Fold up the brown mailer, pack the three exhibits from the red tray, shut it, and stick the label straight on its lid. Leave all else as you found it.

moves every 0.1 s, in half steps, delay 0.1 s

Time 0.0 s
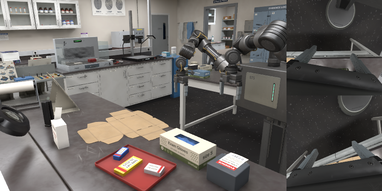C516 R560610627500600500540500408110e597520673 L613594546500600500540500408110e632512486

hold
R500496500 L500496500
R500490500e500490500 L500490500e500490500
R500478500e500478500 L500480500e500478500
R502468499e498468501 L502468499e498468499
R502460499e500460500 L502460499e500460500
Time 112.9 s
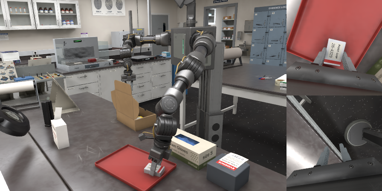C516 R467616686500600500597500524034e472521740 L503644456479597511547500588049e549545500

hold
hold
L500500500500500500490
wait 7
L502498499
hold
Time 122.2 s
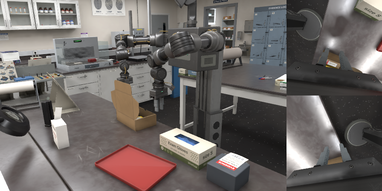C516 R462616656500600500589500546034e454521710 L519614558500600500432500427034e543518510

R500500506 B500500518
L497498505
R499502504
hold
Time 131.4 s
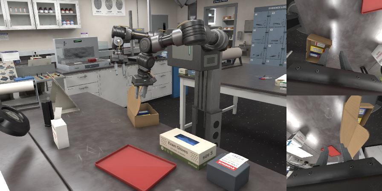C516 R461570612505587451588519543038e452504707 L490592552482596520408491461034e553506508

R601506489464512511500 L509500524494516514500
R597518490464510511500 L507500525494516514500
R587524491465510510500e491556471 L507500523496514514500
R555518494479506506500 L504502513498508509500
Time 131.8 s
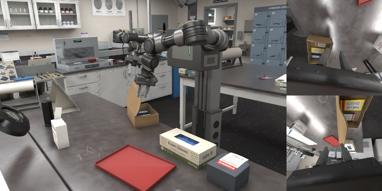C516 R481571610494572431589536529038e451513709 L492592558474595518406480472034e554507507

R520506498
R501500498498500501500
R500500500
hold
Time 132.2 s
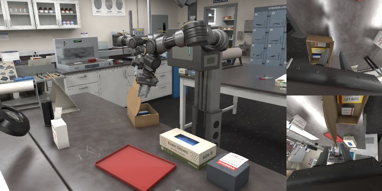C516 R489573609490565424589541522038e451518705 L492592559471594518406476476034e555507507

hold
hold
hold
R500498500 L500500500
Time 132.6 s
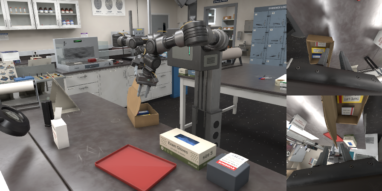C516 R489573609490564424589541522038e451518706 L492592559471594518406476476034e555507507

hold
R501498502
hold
hold
hold
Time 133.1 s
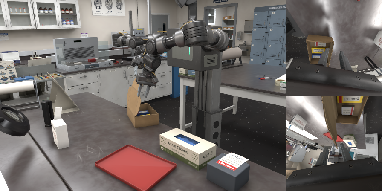C516 R489573609490564424589541522038e451518706 L492592559471594518406476476034e555507507

R493528483501502498500 L493526504499502498500
R484552467 L486552510499502496500
R482556466 L484560511
R483542478 L485546506
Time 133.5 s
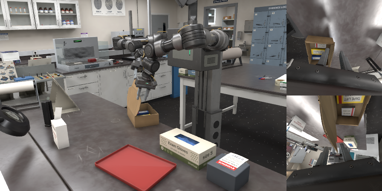C516 R487579605490565425589540522038e451524704 L491599561473594518405477477034e552511508

R493522490 L493526504
hold
R504498501500500500500
R504500501500500500462 L504498501500502500466
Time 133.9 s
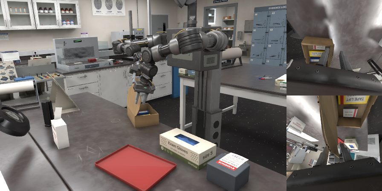C516 R485583603490565425589540522038e451531704 L489603561473595518405477477034e550515510

L500500500
L498500499500500500500
R498500501 Le499490502
hold
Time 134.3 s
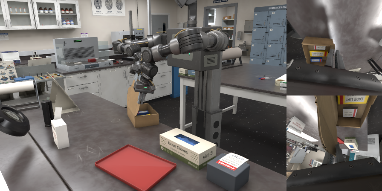C516 R485584603490565425589540522004e451531704 L489603561473595518405477477003e550515510

hold
hold
R496500495501498498500 L499500496499498498500
R490500488501494496500 L499500490499494498500
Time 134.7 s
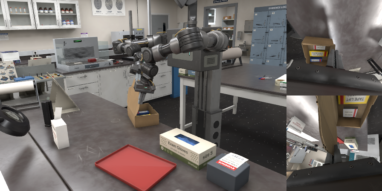C516 R485583603490565425589540522002e451531704 L489603561473594518405477477002e550514510

R482498480501490496500 L499498482501490496500
R476498476501488496500 L498498478501486496500
R472498469501486496500 L496498474501484496500
R471498467501484496500 L498498471501484496500
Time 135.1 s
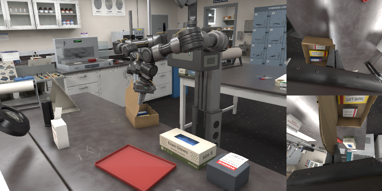C516 R482583599498566425589536529002e451531705 L489603558474595517407480470002e550514509

R471498465501484496500 L498498471502484493500
R471498465503484495500 L498498473502484493500
R473498466503484495500e497490482 L499498475503484495500
R474498468503486495500e498486473 L497498476501484496500
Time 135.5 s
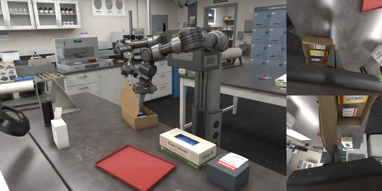C516 R476583592509567426586532540002e451531703 L489603552476596516410484459002e551514509

R479500473501488498500 L498498480501486498500
R483500478501490498500 L499498484501490498500
R487500485501492498500 L501498489501492498500
R490500488 L500498492
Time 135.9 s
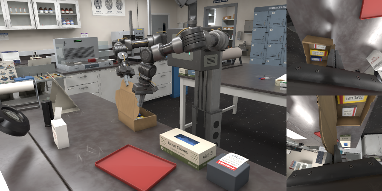C516 R472582586517568428583529548002e451529698 L488603548477596515414487451002e552513508

L499498496
L499498498
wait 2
L500498500500498500500
R500502500499500502500
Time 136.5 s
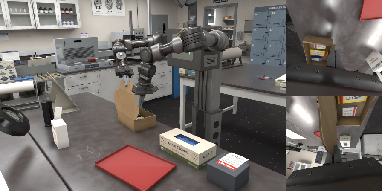C516 R471582585518567429583529548002e451529697 L488603548477596515414487450002e553513508

R505504503494500514500
R508506506485498527500
R511508507481498535500
R511510507479498535500
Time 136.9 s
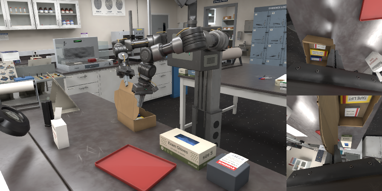C516 R472583586512565425579539547002e451531699 L488603548477596515415487450002e553514508

R511512507481500535500
R510512505482500537500
R509514503482500537500e512554526
R509514502480498537500e518564526 L502498499
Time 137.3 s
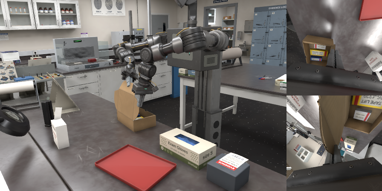C516 R474584587497555416567564539002e453539704 L488603548477596514415487450002e553514508

R509514503480498537500e523572529
R507514504479498535500
R507514502481500535500
R507516502481500535500
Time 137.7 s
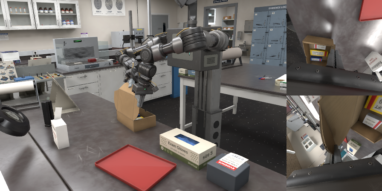C516 R475586588485539409547583528002e457554710 L488603548477596514415487450002e553514508

R504516501480500537500
R504516501480500537500
R504516501482500537500
R502518501483502534512
